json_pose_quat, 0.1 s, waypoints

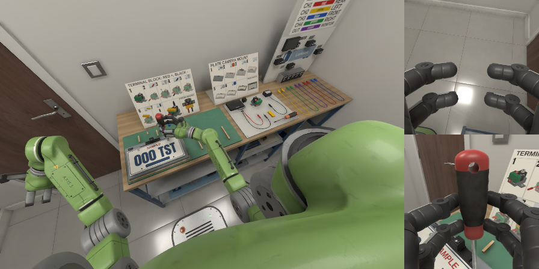R 581 -10 217, 70 72 -6, 72 -70 0, 25, tips 17 -19 145, 18 22 148, -18 19 146, -18 -15 146. L 436 499 216, -10 70 -71, 99 15 0, 30, tips 18 23 130, 18 -23 131, -18 -23 130, -18 23 130. Base. Camera 100 -28 758, 52 -22 -82, -39 -92 0
{"right": {"position": [0.581, -0.010, 0.217], "rotation": [0.268, -0.669, -0.282, -0.633], "gripper": 0.025, "thumb": [0.017, -0.019, 0.145], "index": [0.018, 0.022, 0.148], "middle": [-0.018, 0.019, 0.146], "ring": [-0.018, -0.015, 0.146]}, "left": {"position": [0.436, 0.499, 0.216], "rotation": [0.288, -0.603, -0.700, -0.251], "gripper": 0.030, "thumb": [0.018, 0.023, 0.130], "index": [0.018, -0.023, 0.131], "middle": [-0.018, -0.023, 0.130], "ring": [-0.018, 0.023, 0.130]}, "base": [0.000, 0.000, 0.000]}

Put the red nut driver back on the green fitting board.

{"right": {"position": [0.582, -0.010, 0.218], "rotation": [0.310, -0.648, -0.323, -0.616], "gripper": 0.010, "thumb": [0.018, 0.006, 0.134], "index": [0.019, -0.021, 0.121], "middle": [-0.017, -0.022, 0.119], "ring": [-0.017, 0.015, 0.131]}, "left": {"rotation": [0.286, -0.607, -0.698, -0.248], "gripper": 0.029, "index": [0.018, -0.023, 0.130]}, "base": [0.000, 0.000, -0.001]}
